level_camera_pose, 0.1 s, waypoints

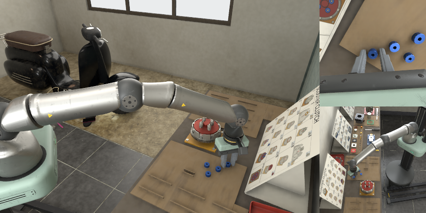R 240 705 652, 0 100 0, -98 0 -21, 28. Base. Camera 1506, -2 56 83, 100 3 0
R560676413500600500402500479028 B500500500

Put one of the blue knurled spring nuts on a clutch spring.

R560676413500600499402500479012
